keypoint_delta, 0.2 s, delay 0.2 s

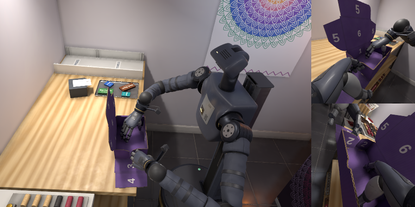R -39 969 914, -3 100 -3, -59 -4 -81, 96, tips 15 -14 122, 22 106 124, 4 104 126, -13 107 122, -28 103 103. L 35 923 727, 22 75 62, 90 9 -44, 69, tips 15 -5 125, 21 -87 125, 4 -90 125, -12 -90 121, -28 -91 108. Base. Camera 1834, 6 62 78, 100 -9 0

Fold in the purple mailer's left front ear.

R497511499505496501513506511t501506502i500501500m500493502r500500500l500501499 L509499559492518481491504496t500500500i500497500m500500500r500500500l500500500 B500500500
